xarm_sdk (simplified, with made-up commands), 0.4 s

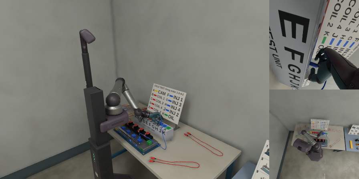R 453 -161 116, 17 -89 -41, 98 18 3, 16, tips 17 24 106, 17 69 108, 7 43 71, -10 40 62, -22 39 57. Base. Camera -520 -1098 903, 56 77 -32, 80 -60 -4
arm.set_servo_cartesian([452.9, -161.1, 115.9, 175.7, 65.7, 96.3])
arm.set_gripper_position(145)
arm.move_thumb(16.7, 24.5, 106.4)
arm.move_index(17.2, 68.7, 107.5)
arm.move_middle(6.5, 43.0, 71.3)
arm.move_ring(-10.0, 40.1, 61.6)
arm.move_little(-21.6, 39.5, 56.5)
base.move(0.0, 0.0, 0.0)

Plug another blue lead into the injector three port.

arm.set_servo_cartesian([447.0, -130.4, 151.8, 175.1, 65.7, 95.8])
arm.set_gripper_position(242)
arm.move_thumb(15.3, 15.7, 109.8)
arm.move_index(15.7, 80.2, 112.5)
arm.move_middle(6.5, 44.0, 74.1)
arm.move_ring(-10.0, 40.0, 65.0)
arm.move_little(-21.1, 39.0, 59.5)
base.move(0.1, 0.1, 0.0)
